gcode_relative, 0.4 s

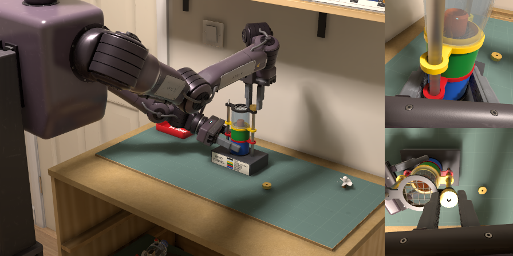R 658 -149 220, 0 0 -100, 13 -99 0, 24. L 657 -100 79, 34 -89 -31, -94 -35 0, 54. Base. Camera -756 -1175 910, 68 61 -40, 67 -74 0

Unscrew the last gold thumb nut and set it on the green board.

T1 G91 G1 X1.9 Y0.2 Z-0.5 A0.4 B0.1 C37.7 S38.7
T2 G91 G1 X0.0 Y0.0 Z0.0 A0.0 B0.0 C0.0 S44.6
